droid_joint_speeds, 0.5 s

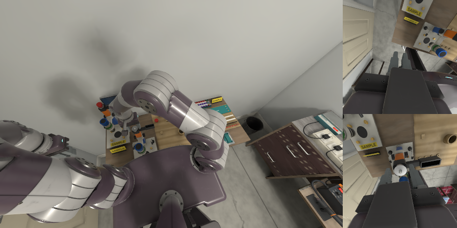R joints -48 23 28 88 0 41 47, 338 118 305, 0 0 -100, 1 -100 0, 50. L joints 47 0 0 135 0 45 -39, 231 373 416, 0 0 -100, 14 -99 0, 13. Torso joints 915. Base. Camera 7 -16 926, 50 -14 -86, -27 -96 0

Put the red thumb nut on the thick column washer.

[0.13, -0.08, -0.10, -0.02, -0.01, 0.22, -0.72, 0.47, 0.00, 0.00, 0.00, 0.00, 0.00, 0.00, 0.00, 0.86, 0.000, 0.000, 0.000, 0.000]
